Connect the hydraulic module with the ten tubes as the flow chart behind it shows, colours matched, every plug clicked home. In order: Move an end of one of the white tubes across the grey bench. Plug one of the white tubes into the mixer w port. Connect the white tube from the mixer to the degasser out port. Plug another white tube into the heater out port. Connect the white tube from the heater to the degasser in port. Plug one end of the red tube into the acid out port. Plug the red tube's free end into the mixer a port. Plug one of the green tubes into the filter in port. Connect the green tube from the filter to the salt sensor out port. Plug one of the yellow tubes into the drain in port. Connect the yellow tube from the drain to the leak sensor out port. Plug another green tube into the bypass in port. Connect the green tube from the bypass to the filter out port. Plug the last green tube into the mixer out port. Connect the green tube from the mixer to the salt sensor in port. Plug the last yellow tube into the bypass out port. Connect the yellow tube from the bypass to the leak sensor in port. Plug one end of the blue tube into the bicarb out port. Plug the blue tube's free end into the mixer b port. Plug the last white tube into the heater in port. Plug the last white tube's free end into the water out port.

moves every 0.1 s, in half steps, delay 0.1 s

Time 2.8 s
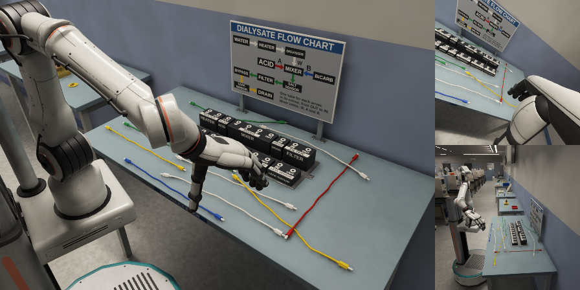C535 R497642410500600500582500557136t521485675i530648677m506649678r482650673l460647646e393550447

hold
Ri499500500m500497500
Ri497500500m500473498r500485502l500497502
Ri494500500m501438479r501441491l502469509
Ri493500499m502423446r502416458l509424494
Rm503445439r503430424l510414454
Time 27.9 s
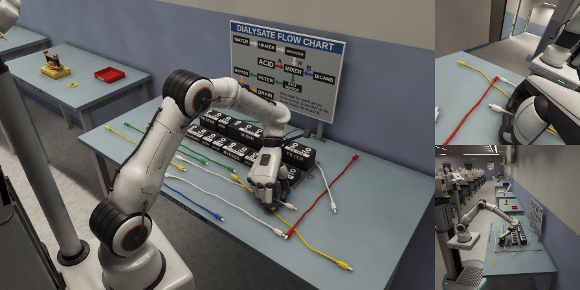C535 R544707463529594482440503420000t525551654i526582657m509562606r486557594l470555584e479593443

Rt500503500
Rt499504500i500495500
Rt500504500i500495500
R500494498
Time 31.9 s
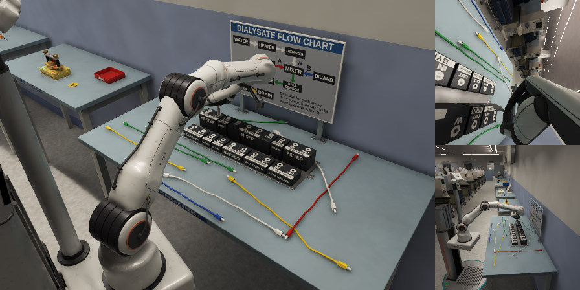C535 R491669575489568573401501484000t525557655i527575657m509564589r486561580l469559572e473598454

R559494480544540503500
R583500452536532503500
R583506448528522501500
R567514458520514501500
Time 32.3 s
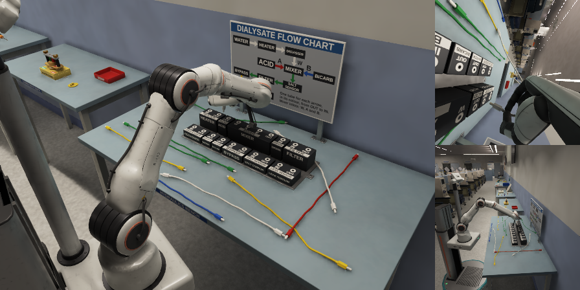C535 R502666575509543590401499511000t525557655i527574656m509564589r486561580l469559572e471589444

R543518471512508500500
R522518483
R508512490t501514492i503486492m500501499
R500506496500502500500t501510495i502490495r499501498l500501499
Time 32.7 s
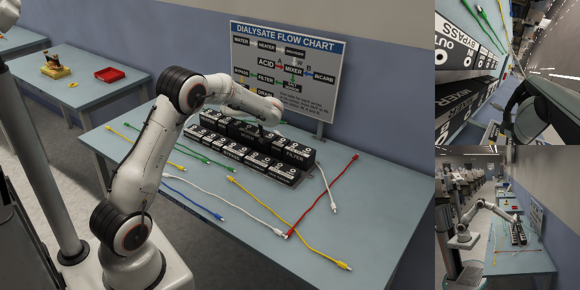C535 R513669569515534593402497517000t525557655i527574656m509564589r486561580l469559572e476590442

Rt500508496i501492496
Ri502492496r500500499
Rl501499501
Rm500500501
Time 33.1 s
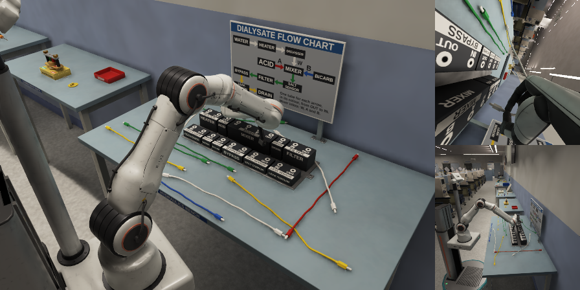C535 R513670569516534593402497518000t525556655i526575657m509565588r485562578l468560571e476590442

hold
hold
hold
hold
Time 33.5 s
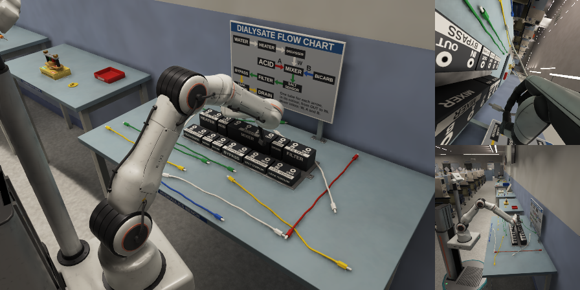C535 R513670569516534593402497518000t526556655i527575657m509565589r486561579l469559572e476590442

R502504496498500492500
R502510494498500486500
R500514496
R500516496t500510495i501490495
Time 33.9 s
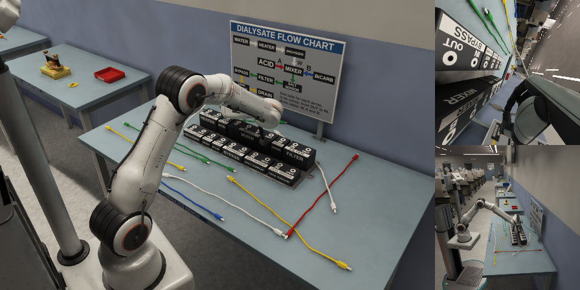C535 R514672569518533593402502518000t526556655i527575657m509565589r486561579l469559572e475590442

R500516498t500509495i501491495
R498512498
R498506498
hold
